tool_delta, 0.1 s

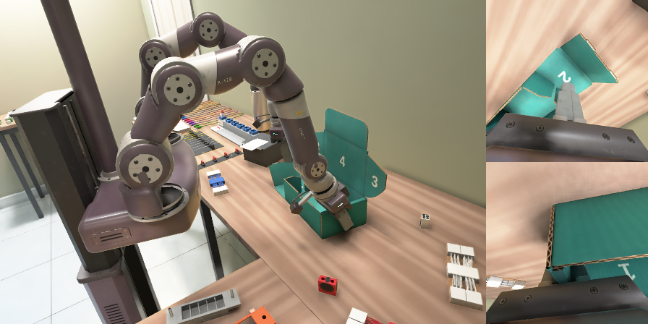R 203 552 695, 40 91 12, -34 2 94, 15. L 92 472 960, 9 99 -7, 57 1 82, 0. Base. Camera 1461, -6 44 90, 99 13 0

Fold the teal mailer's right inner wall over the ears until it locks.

R502499503500501500490 L524512499507498473501 B500500500
